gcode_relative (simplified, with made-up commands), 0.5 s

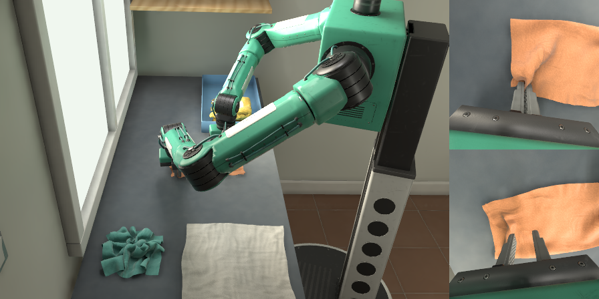R 448 -41 827, 1 0 -100, 90 43 1, 30. L 583 83 796, 7 -28 -96, -92 -39 5, 2. Base. Camera 74 1309 1782, 22 -80 -55, -96 -29 3

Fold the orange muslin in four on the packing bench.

T1 G91 G1 X94.9 Y8.2 Z3.1 A0.0 B0.2 C4.1 S29.9
T2 G91 G1 X0.4 Y1.2 Z1.1 A-5.4 B-2.0 C0.2 S0.0
